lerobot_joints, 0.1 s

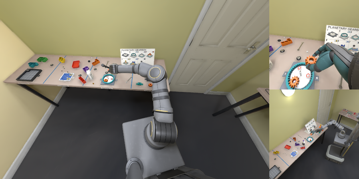R joints 18 64 63 83 66 -43 -48, 660 222 142, 34 52 -78, 84 -54 0, 19, tips 13 17 105, 12 59 105, 6 38 52. Torso joints 473. Base. Camera 10 143 716, 55 -13 -82, -23 -97 0
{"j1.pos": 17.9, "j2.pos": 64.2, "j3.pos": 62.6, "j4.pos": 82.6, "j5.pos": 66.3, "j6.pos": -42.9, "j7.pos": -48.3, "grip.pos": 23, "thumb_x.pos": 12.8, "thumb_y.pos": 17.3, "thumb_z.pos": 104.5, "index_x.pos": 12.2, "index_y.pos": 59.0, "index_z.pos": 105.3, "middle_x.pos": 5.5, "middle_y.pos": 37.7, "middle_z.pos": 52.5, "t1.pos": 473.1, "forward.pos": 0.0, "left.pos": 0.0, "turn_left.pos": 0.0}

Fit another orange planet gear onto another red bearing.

{"j1.pos": 15.8, "j2.pos": 70.4, "j3.pos": 58.2, "j4.pos": 82.1, "j5.pos": 57.4, "j6.pos": -41.6, "j7.pos": -41.7, "grip.pos": 4, "thumb_x.pos": 13.8, "thumb_y.pos": 28.7, "thumb_z.pos": 102.5, "index_x.pos": 13.9, "index_y.pos": 47.4, "index_z.pos": 103.3, "middle_x.pos": 5.6, "middle_y.pos": 37.7, "middle_z.pos": 52.4, "t1.pos": 473.7, "forward.pos": -0.1, "left.pos": -0.1, "turn_left.pos": 0.0}
